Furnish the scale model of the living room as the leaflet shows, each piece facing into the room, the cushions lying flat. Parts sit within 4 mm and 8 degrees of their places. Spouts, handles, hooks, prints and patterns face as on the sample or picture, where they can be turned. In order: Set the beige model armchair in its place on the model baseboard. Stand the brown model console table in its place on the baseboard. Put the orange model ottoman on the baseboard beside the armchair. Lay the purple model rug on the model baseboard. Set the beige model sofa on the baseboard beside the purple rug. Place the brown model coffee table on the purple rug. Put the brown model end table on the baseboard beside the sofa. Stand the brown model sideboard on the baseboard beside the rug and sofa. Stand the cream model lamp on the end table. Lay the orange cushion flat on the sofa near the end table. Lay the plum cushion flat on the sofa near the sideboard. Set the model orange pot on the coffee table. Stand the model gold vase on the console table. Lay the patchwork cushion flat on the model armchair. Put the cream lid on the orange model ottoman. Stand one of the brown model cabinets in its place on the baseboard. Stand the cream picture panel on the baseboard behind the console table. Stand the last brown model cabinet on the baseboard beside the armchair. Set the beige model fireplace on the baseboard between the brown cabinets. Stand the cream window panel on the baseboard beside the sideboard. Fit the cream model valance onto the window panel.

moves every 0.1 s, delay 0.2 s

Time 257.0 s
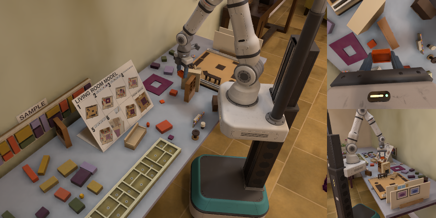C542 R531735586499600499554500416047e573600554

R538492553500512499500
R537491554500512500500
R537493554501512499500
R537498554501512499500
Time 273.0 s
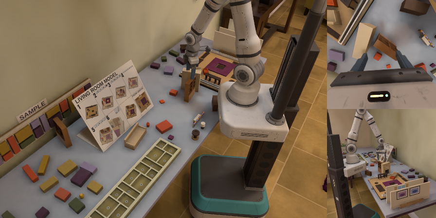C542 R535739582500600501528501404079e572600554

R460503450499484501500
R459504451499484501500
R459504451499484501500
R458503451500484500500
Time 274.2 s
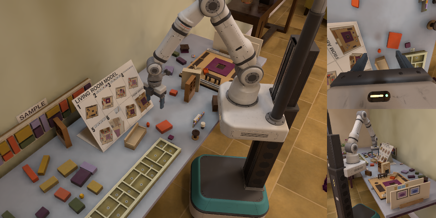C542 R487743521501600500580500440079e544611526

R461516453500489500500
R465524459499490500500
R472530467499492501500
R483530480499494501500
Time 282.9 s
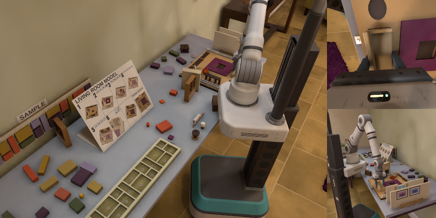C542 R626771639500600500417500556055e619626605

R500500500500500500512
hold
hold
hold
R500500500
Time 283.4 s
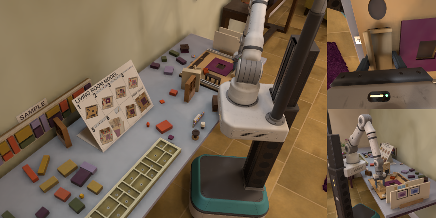C542 R626771639500600500417500556063e619626605

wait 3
R500488500
R500475500500500500516
R500459501500499500500
R497451503500498500500
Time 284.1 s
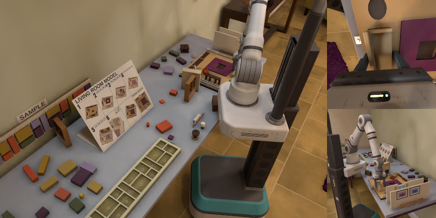C542 R626770639500600500417500556067e619626604

R485454513500495500500
R472466524500493500500
R460485534500491500500
R455499539500490500500
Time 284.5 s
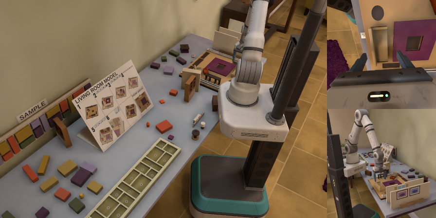C542 R624752641500600501415499553083e615614593

R453507540500489500500
R453508540500489500500
R452508540500489501500
R452507540500489501500
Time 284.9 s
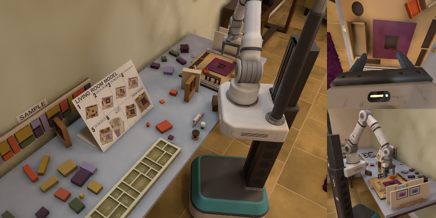C542 R604749658500600500408500539083e602620600

R453507540500488500500
R453507540500488500500
R453507540501488500500
R453507540501488501500
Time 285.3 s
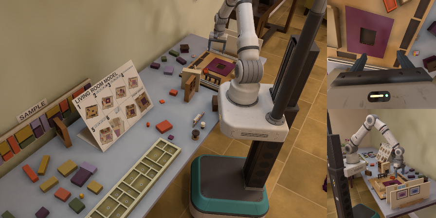C542 R585752674500600499403501523083e591631610

R452507540500488501500
R452508540500489501500
R452508540501490500500
R453507539501490500500
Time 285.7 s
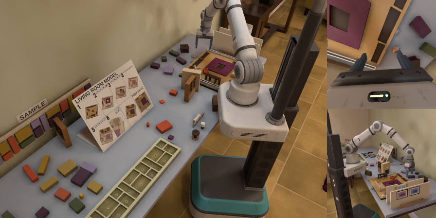C542 R565755691500600499400500507083e581646618

R457508537501491500500
R462510534500493501500
R473514523500495501500
R486517512501497500500
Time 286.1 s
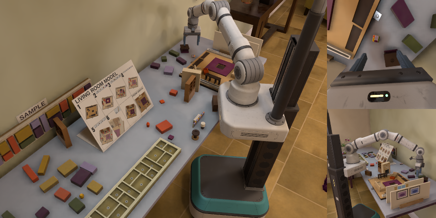C542 R548758704500600500400500495083e574663623

R496512504
hold
R500500501
hold
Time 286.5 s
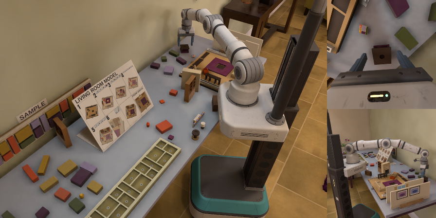C542 R541764710501600500401501489083e570681626

hold
R500503501
R500507501
R500512501
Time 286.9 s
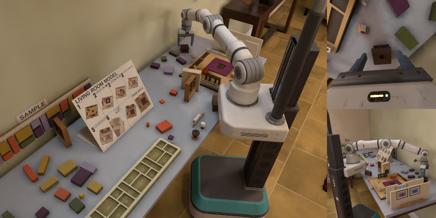C542 R541764711500600500401500490083e570681626

R500514500
R500513500
R500510500
R500507500
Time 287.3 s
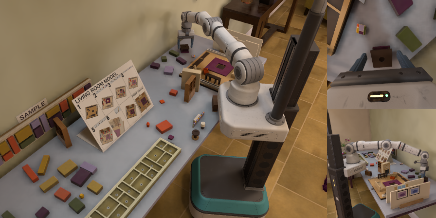C542 R541768711500600500401500490083e570685626

hold
hold
R500499500500500501472
hold
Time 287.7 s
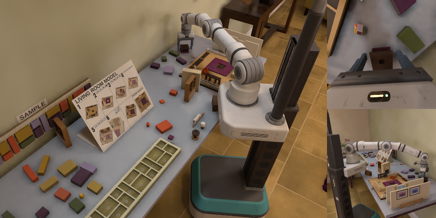C542 R540771711500600500401500490083e570687626

hold
hold
hold
hold
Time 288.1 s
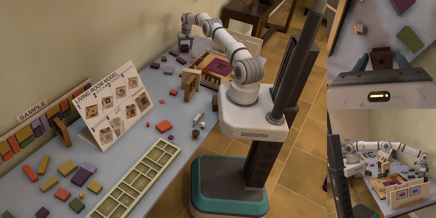C542 R540771711499600500401499490065e570687626

hold
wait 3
R501488498
R504477495500499500500
R511468486500495500500
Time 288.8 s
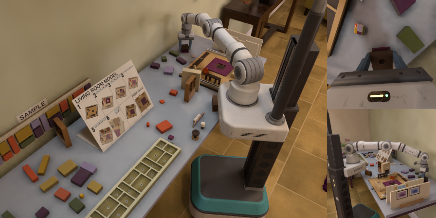C542 R541771711499600500401499490059e570687626

R520469475500490500500
R527470465500485500500
R531473458500482500500
R530480459499482499500
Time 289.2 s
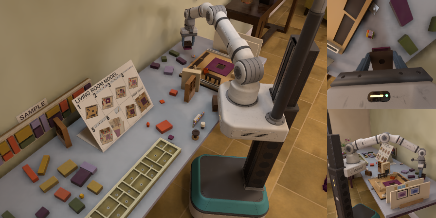C542 R546759704499600501402499480059e572667624

R527485464499484499500
R526488465499484499500
R529487462499483500500
R532487459499483500500
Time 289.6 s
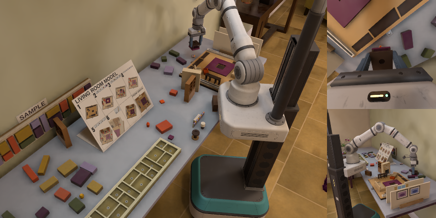C542 R559750686500600501411500454059e580639613

R531489459499484500500
R525497467500488500500
R517504477500493500500
R509506488499497499500
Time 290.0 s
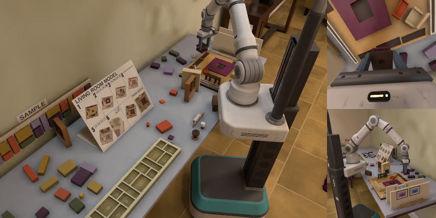C542 R570746672499600500422500437059e585627606

hold
R500500499
hold
hold
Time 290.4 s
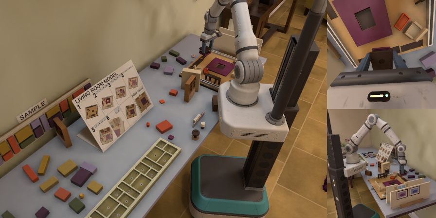C542 R573748668500600500425500434059e587624603

B496500502
B489500506
B480500513
B471499521
B462499529
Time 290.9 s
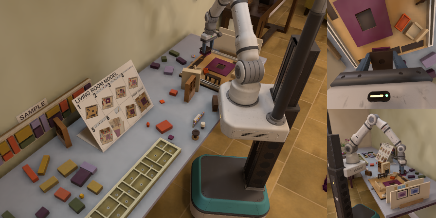C542 R576748667500600500425500434059e591624603

B455499534
R500500500 B450499539
B447498543
R499500500501499500500 B445498546
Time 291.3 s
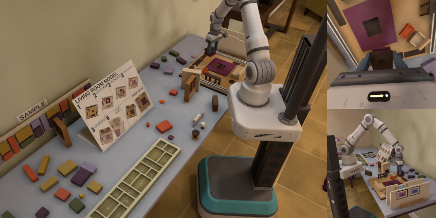C542 R585748664500600500429500430059e604624601

B445497547
B448497546
B453497543
B459496536
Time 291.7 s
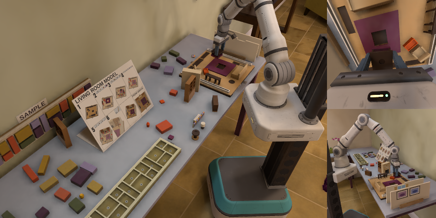C542 R594748660500600500435500424059e616624598

R500500500 B466496529
B474495521
B484495511
R500500500
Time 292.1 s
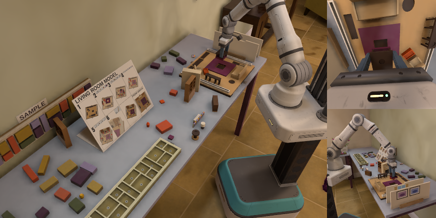C542 R600748655500600500442500418059e627624595

hold
hold
hold
hold
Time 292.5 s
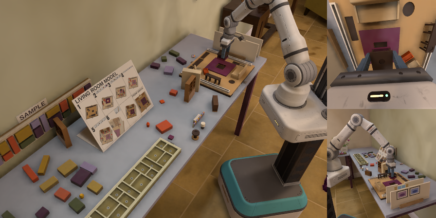C542 R601748654500600500444500417059e630624595

hold
R500501500 B500500500
R500508501
R500517502
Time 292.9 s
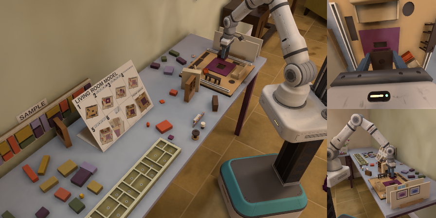C542 R601748654500600500444500417059e630624595

R500526503
R501530503500501500500
R501526502
R500519502
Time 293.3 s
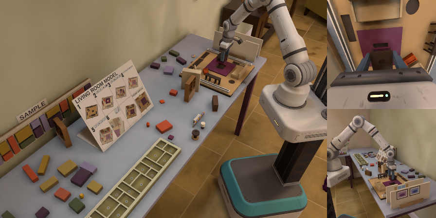C542 R601756655500600500444500417059e629628598

R500510501
hold
hold
hold
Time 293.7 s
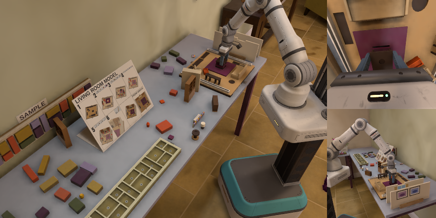C542 R601763655500600500443500418059e627633602

R500500500
R500502500499500500500
R500504500
R500505500
R500505500
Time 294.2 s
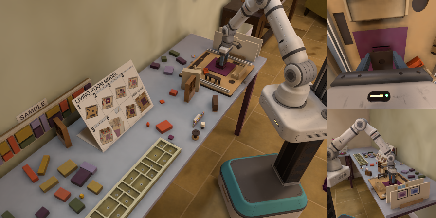C542 R602764655500600499443500418059e627634602

R500505500
R500506500
R500506499
R500506499
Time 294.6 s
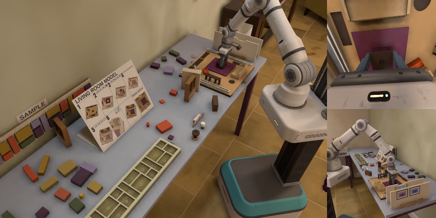C542 R601766655500600500443500418059e627635603

R500505500
hold
R500501500
hold
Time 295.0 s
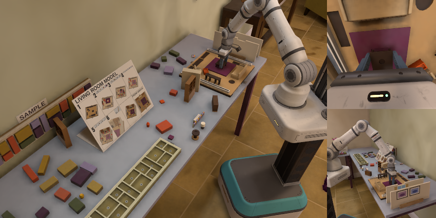C542 R601768655500600499443500418059e626637604

hold
R500500500500500500513
hold
hold
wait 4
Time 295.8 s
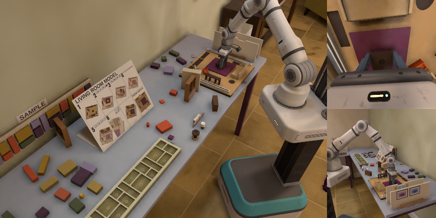C542 R601768655500600500443500418063e626637604

hold
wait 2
R500488499
R499475496500500500492
R494464485500498500500
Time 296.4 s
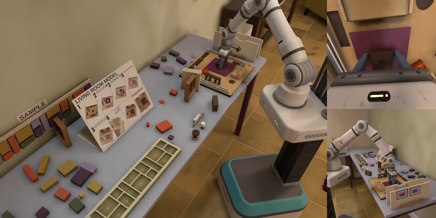C542 R601767655500600500443500418072e627636603

R489462472500495500500
R483469458500492500500
R480479448500490500500
R478490442499489500500
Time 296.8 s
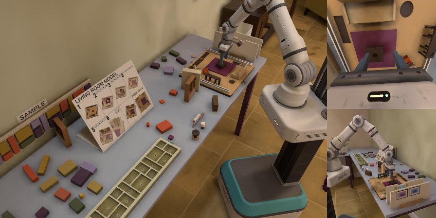C542 R597753645500600500449500414064e627624592

R478496441499488500500
R478500441499487500500
R478502441500486500500
R478504441500486500500
